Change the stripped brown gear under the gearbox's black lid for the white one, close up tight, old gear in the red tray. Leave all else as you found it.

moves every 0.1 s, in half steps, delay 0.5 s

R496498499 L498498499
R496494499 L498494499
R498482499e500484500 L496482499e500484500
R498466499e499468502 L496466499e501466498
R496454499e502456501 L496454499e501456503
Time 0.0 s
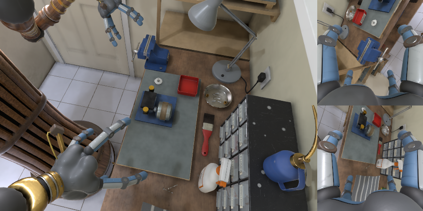C560 R474639291551566555579490439195t500390679i609500679m500609679r391500679e379662203 L469664455562569463446502416195t500610679i610500679m500390679r390500679e343675460

R496450501e505452497 L497448501e501454509
R497452501e503454497 L497452501e502456507
R498458499e500460500 L498458499e502460501
R498458499e500460500 L498458499e501462498
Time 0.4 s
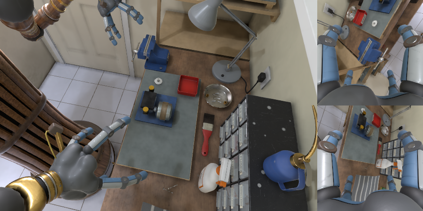C560 R474635291551566555579490439195t500390679i609500679m500609679r391500679e379658203 L469660455562569463446502416195t500610679i610500679m500390679r390500679e343671460

R496458499e500460500 L496458499e500460500
R496462499e497464501 L496462499e499462497
R496474499e492472506 L498474499e499470489
hold
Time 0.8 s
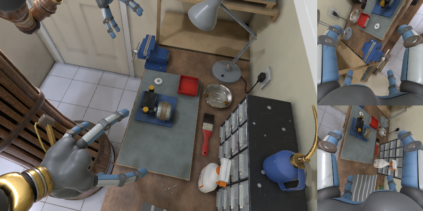C560 R474625292551567555579490439195t500390679i609500679m500609679r391500679e380648202 L469650455562569463446502416195t500610679i610500679m500390679r390500679e343661461

hold
R498498499 L496498499
hold
hold
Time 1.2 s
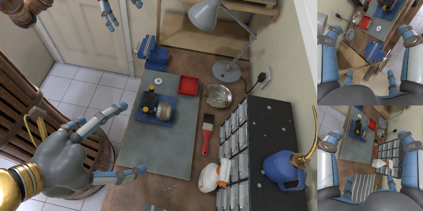C560 R474617291551567555579490439195t500390679i609500679m500609679r391500679e379640203 L469642455562569463446502416195t500610679i610500679m500390679r390500679e343653460

B500500498
B500500488
B500500470
B500500454
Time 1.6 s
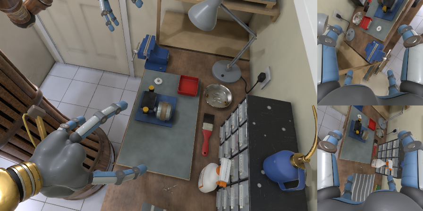C560 R474617291551567555579490439195t500390679i609500679m500609679r391500679e379639203 L469642455562569463446502416195t500610679i610500679m500390679r390500679e343652460

B500500447
B500500448
B500500458
B500500475
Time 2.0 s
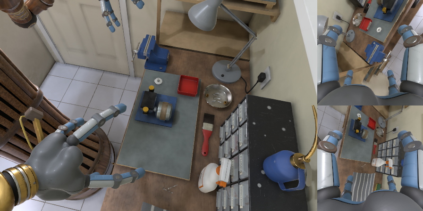C560 R471617286553567552576490436195t500390679i609500679m500609679r391500679e373639202 L474642450560569460443502418195t500610679i610500679m500390679r390500679e348652460

hold
hold
hold
hold
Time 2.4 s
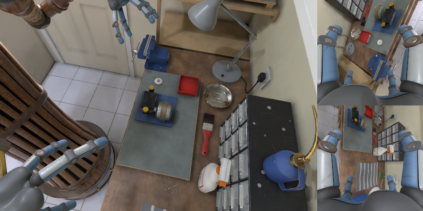C560 R460617267560566544565490425195t500390679i609500679m500609679r391500679e350640200 L488642429553569451431502428195t500610679i610500679m500390679r390500679e365652459

hold
R502506513497504503500t500502500i498500500m500498500r502500500 Lt500498500i498500500m500502500r502500500
R510516533491510508500t500508500i492500500m500492500r508500500 Lt500492500i492500500m500508500r508500500
R519528555486518510500t500512500i488500500m500488500r512500500 Lt500488500i488500500m500512500r512500500
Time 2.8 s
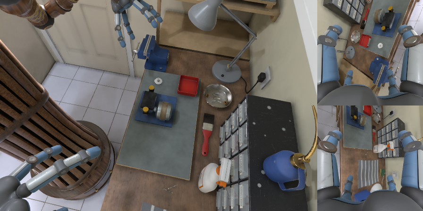C560 R459617266561566543564490424195t500390679i609500679m500609679r391500679e348640200 L489642427553569450430502429195t500610679i610500679m500390679r390500679e366652458

R526538572481524513500t500511500i489500500m500489500r511500500 Lt500489500i489500500m500511500r511500500
R530544582481526513500t500508500i489500500m500489500r511500500e613466517 Lt500492500i489500500m500511500r511500500
R531546584485526512500t500505500i489500500m500489500r511500500e618472533 Lt500495500i489500500m500511500r511500500
R531548584490526509500t500505500i489500500m500489500r511500500e612486550 Lt500495500i489500500m500511500r511500500
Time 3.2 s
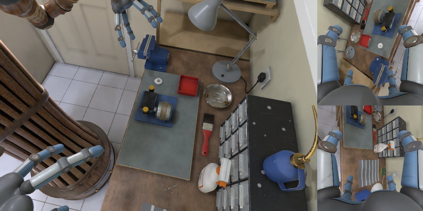C560 R460619269560570539562490422193t500393679i606500679m500606679r394500679e352638199 L489642427553569450430502429194t500607679i607500679m500393679r393500679e366652458

R529548584494524506500t500506500i489500500m500489500r511500500e600496561 Lt500494500i489500500m500511500r511500500
R530548582500522506500t500507500i489500500m500489500r511500500e581510565 Lt500493500i489500500m500511500r511500500
R530546580507520504500t500508500i489500500m500489500r511500500e563520570 Lt500492500i489500500m500511500r511500500
R530548580511518504500t500508500i489500500m500489500r511500500e547530568 Lt500492500i488500500m500512500r512500500
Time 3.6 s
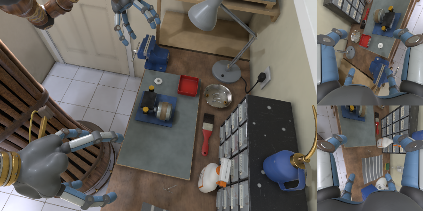C560 R467629286558579518547485413166t500406679i591500679m500592679r408500679e376632204 L489642427553569450430502429166t500594679i592500679m500408679r408500679e366652458

R530548580515518505500t500509500i489500500m500489500r511500500e536534569 Lt500491500i488500500m500512500r512500500
R530548580517518512500t500509500i488500500m500488500r512500500e539526572 Lt500491500i488500500m500512500r512500500
R532548580515518518500t500509500i488500500m500488500r512500500e549514575 Lt500491500i488500500m500512500r512500500
R534548581511518525500t500509500i488500500m500488500r512500500e557502582 Lt500491500i488500500m500512500r512500500
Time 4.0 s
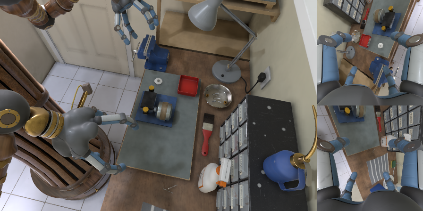C560 R475640304556583507532487406144t500414679i578500679m500578679r422500679e394633218 L489642427553569450430502429145t500586679i579500679m500421679r421500679e366652458

R535548579506520532500t500511500i488500500m500488500r512500500e564490591 Lt500490500i488500500m500512500r512500500
R535548579503520535500t500512500i487500500m500487500r513500500e567480596 Lt500488500i488500500m500512500r512500500
R535546579502520539500t500512500i487500500m500487500r513500500e565472602 Lt500488500i487500500m500513500r513500500
R532542574500520538500t500512500i487500500m500487500r513500500e562464605 Lt500488500i487500500m500513500r513500500
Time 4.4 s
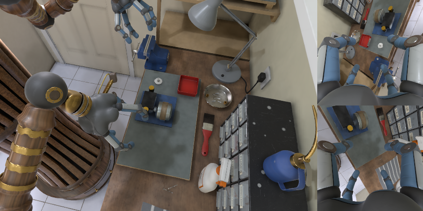C560 R482652322549587509518500402119t500425679i565500679m500565679r435500679e405638235 L489642427553569450430502429119t500575679i564500679m500436679r436500679e366652458

R528538568496520537500t500513500i487500500m500487500r513500500e554460603 Lt500487500i487500500m500513500r513500500
R520528553497516528500t500513499i487500499m500487499r513500499e541464585 Lt500487500i487500500m500513500r513500500
R514518534498510518500t500513499i487500499m500487499r513500499 Lt500487500i487500500m500513500r513500500
R506508515499504508500t500513500i494500500m500494500r506500500 Lt500487500i494500500m500506500r506500500
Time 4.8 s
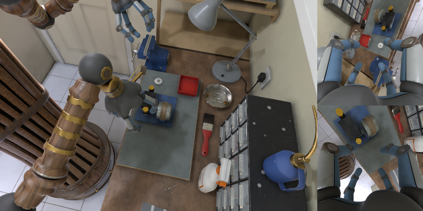C560 R490663340524597505501505400091t500439679i550500679m500550679r450500679e419634257 L489642427553569450430502429091t500561679i550500679m500450679r450500679e366652458

Rt500512500i495500500m500495500r505500500 Lt500487499i495500499m500505499r505500499
Ri499500500m500499500r501500500 Lt500496499i494500498m500506498r507500498
Rt500508497i484500494m500484494r516500494 Lt500486493i476500488m500524488r524500488
Rt500501500i499500500m500499500r501500500 Lt500496500i499500500m500501500r501500500
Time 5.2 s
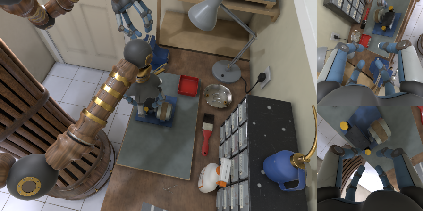C560 R495670353501600500488500401060t500455679i535500679m500535679r465500679e428626275 L489642428553569450430502429060t500545679i535500679m500465679r465500680e366652458

Rt500504499i494500498m500494498r506500498 Lt500499501r494500502
Rt500515493i482500490m500482490r518500490 L496498501t500503504i512500506m500488506
Rt500501501i504500502m500504502r496500502 Lt500494497i491500496m500509496r509500496
Lt500500501i502500501m500498501r498500501
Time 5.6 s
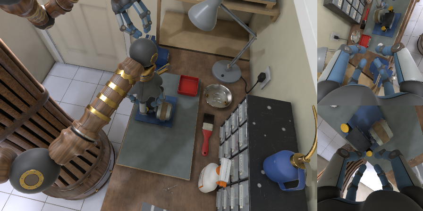C560 R495671353500600500488500401041t500468678i528500678m500528678r472500678e429626276 L489642427553569450430502429038t500533677i524500676m500476676r476500676e366652458

Lt500500501
Rm500507502 L496498501
hold
R496504501500502500500
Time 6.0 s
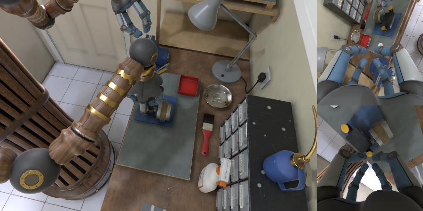C560 R495671353500600500488500401017t500478674i515500672m500515672r485500672e429626276 L489642428553569450430502429036t500529678i527500678m500474678r473500677e366652458

R496520501500506500500i501500500r499500500
R494536500500510500500
R494550500500512500500
R496550501500508500500
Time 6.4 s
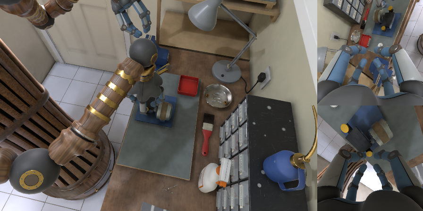C560 R495671353500600500488500401040t500470679i529500679m500529679r471500679e429626276 L489642428553569450430502429039t500530679i529500679m500471679r471500679e366652458

R496536501
R496522501
Re501498498
hold
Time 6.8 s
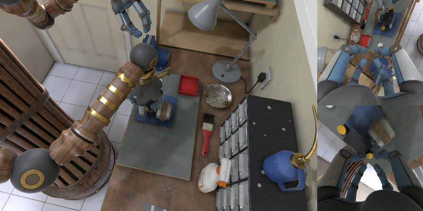C560 R494678353500600500481500402040t500470679i530500679m500530679r470500679e426630277 L489642428553569450430502429039t500530679i529500679m500471679r471500679e366652458

hold
R496498499
R496498499500502500500
Rt500503500i497500500m500498500r503500500 L496498499
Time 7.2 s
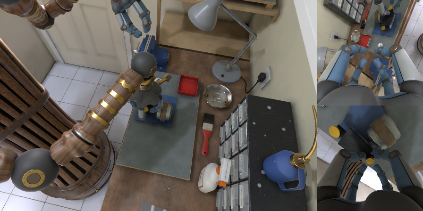C560 R494685353500600500480500402040t500470679i530500679m500530679r470500679e425632277 L489642428553569450430502429039t500530679i529500679m500471679r471500679e366652458

R496500499t500505500i494500500m500495500r505500500
R497500497500498500500t500505500r506500500
R497500497t500505500i494500500m500495500r506500500
Rt500505500i494500500m500495500r506500500
R496498501501498498500t500505500i494500500m500495500r506500500
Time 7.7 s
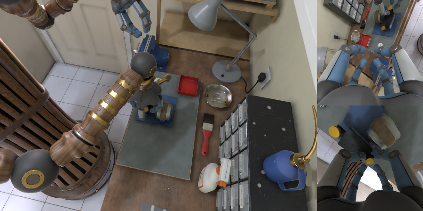C560 R494684353500600500479500402040t500470679i530500679m500530679r470500679e425632277 L489642428553569450430502429039t500530679i529500679m500471679r471500679e366652458

Rt500500499i494500500m500495500r506500500
R496498499500494500500t500499499i498500499m500495500r501500499
R498500499500486500500m500495500
R498500499500470500500m500494499
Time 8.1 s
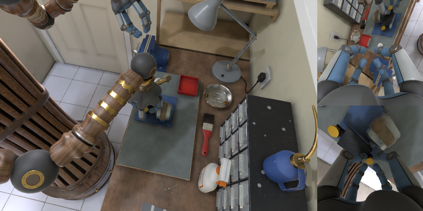C560 R494685353500600500480500402029t500476679i523500679m500525679r477500679e425632277 L489642428553569450430502429039t500530679i529500679m500471679r471500679e366652458

R496498499500454500500t500506497i487500494m500490494r513500494e513478494
R497498501500432500500t500514493i477499487m500480487r524500488e527448475
R497498501500412500500t500520489i468499480m501472481r531500481e530440472
R496496499502404501500m501472481
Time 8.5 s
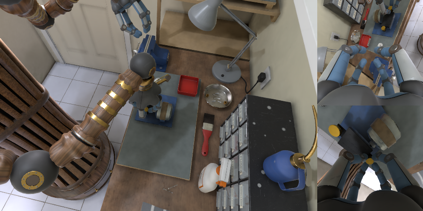C560 R494685353500600500484500401023t500477679i521500680m500520679r479500680e425632276 L489642428553569450430502429039t500530679i529500679m500471679r471500679e366652458

R496496499502404501500m501473482e514470490
R496496501500404500500t500517490
R496496501500402500500
R494496498499402502500e513472498
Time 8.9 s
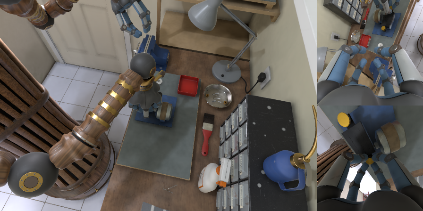C560 R494685353501600499528499404019t500479678i519502679m499517678r481500679e429623272 L489642427553569450430502429039t500530679i529500679m500471679r471500679e366652458

R494496498499402502500
R494496498500404500500e511474497
R494496498500406500500i469496480r530501481
R494496498499406502500
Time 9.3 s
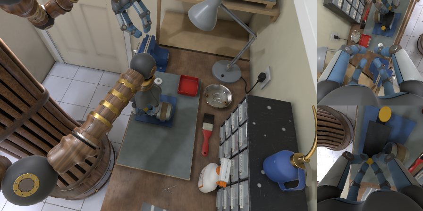C560 R494685353501600500586499449018t500479678i519502679m499517678r482500679e432618269 L489642428553569450430502429039t500530679i529500679m500471679r471500679e366652458

R495496496499408502500e510474501
R495496496500408500500
R495496496500406500500
R495496496498408499500e508476503
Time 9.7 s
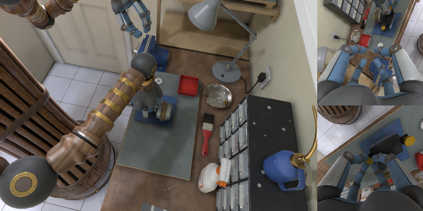C560 R495685353501600500598499522018t500479678i519502679m499517678r482500679e434612267 L489642428553569450430502429039t500530679i529500679m500471679r471500679e366652458

R496496494498408499500
R496496494500408500500
R496496494500408500500m502473482e509480505
R496496494498406499500
